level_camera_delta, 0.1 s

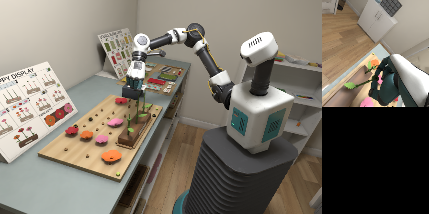R -57 389 804, -2 100 -3, -1 -3 -100, 6, tips 17 32 106, 18 61 108, 7 44 66, -10 41 59, -22 41 54. Base. Camera 618, 6 49 87, 99 -11 0

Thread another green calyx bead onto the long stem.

R499502500500500500498t500501498i501496498m500500500r500500500l500500500 B500500500
